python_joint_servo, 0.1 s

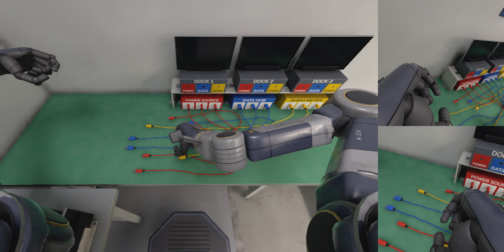R joints 28 82 -101 130 32 -69 120, 354 49 959, -4 52 -85, 100 7 -1, 7, tips 18 31 106, 18 63 108, 6 43 74, -10 40 66, -21 39 59. L joints 67 72 -35 62 107 -103 8, 479 386 1139, -16 -82 -56, -98 19 1, 12, tips 18 -28 107, 17 -66 108, 6 -43 74, -10 -40 66, -21 -39 59. Torso joints 559. Base. Head 0 54. Camera 107 2 1411, 59 0 -81, 0 -100 0
right.servo_j([0.494, 1.437, -1.766, 2.269, 0.559, -1.203, 2.096])
right.gripper.move(0.007)
right.move_thumb(0.018, 0.031, 0.106)
right.move_index(0.018, 0.063, 0.108)
right.move_middle(0.006, 0.043, 0.074)
right.move_ring(-0.010, 0.040, 0.066)
right.move_little(-0.021, 0.039, 0.059)
left.servo_j([1.162, 1.252, -0.607, 1.076, 1.859, -1.796, 0.144])
left.gripper.move(0.012)
left.move_thumb(0.018, -0.028, 0.107)
left.move_index(0.017, -0.066, 0.108)
left.move_middle(0.006, -0.043, 0.074)
left.move_ring(-0.010, -0.040, 0.066)
left.move_little(-0.021, -0.039, 0.059)
torso.move(0.559)
base.move(0.000, 0.000, 0.000)
head.move(0.002, 0.942)

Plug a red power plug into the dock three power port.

right.servo_j([0.272, 1.344, -1.825, 2.159, 0.445, -1.314, 2.190])
right.move_thumb(0.018, 0.030, 0.106)
right.move_middle(0.006, 0.044, 0.074)
right.move_ring(-0.010, 0.040, 0.067)
right.move_little(-0.022, 0.039, 0.059)
left.servo_j([1.163, 1.250, -0.607, 1.079, 1.859, -1.796, 0.144])
left.move_index(0.018, -0.066, 0.108)
left.move_middle(0.006, -0.044, 0.074)
left.move_little(-0.021, -0.040, 0.059)
torso.move(0.560)
head.move(-0.001, 0.940)
